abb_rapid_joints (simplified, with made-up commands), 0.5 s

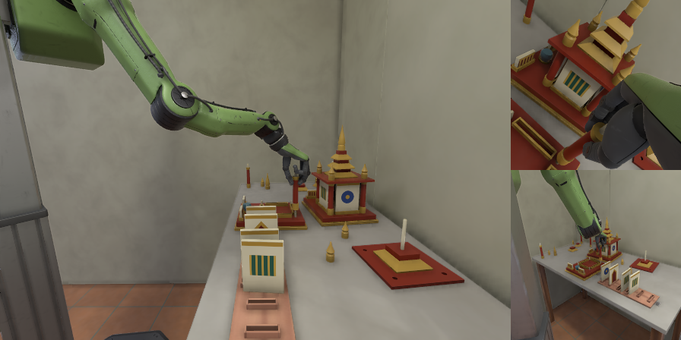R joints 15 23 70 -55 39, 547 -411 161, 1 -1 -100, 78 -63 1, 11, tips 15 33 124, 23 59 126, 7 58 125, -10 37 63. Torso joints 933. Base. Camera -129 -807 354, 75 64 -19, 64 -76 -3
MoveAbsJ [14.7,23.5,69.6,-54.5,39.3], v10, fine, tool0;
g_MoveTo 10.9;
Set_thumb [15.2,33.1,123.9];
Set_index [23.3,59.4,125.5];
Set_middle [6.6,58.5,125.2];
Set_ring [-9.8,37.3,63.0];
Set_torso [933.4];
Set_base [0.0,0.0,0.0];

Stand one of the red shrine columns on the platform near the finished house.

MoveAbsJ [14.9,23.0,66.9,-51.4,38.6], v30, fine, tool0;
g_MoveTo 0.0;
Set_thumb [16.0,42.1,121.3];
Set_index [22.6,54.9,123.2];
Set_middle [6.3,54.6,123.1];
Set_ring [-9.8,37.3,63.1];
